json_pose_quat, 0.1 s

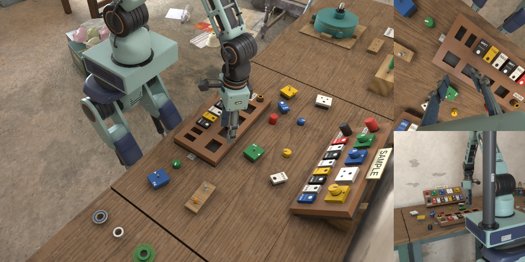R 458 -26 83, -1 0 -100, -76 65 1, 60. Base. Camera 770 -602 777, -41 54 -74, 79 61 2
{"arm": {"position": [0.458, -0.026, 0.083], "rotation": [0.004, 0.418, -0.909, -0.001], "gripper": 0.060}, "base": [0.000, 0.000, 0.000]}

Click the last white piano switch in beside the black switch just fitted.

{"arm": {"position": [0.519, -0.032, 0.082], "rotation": [-0.001, 0.203, -0.979, -0.002]}}
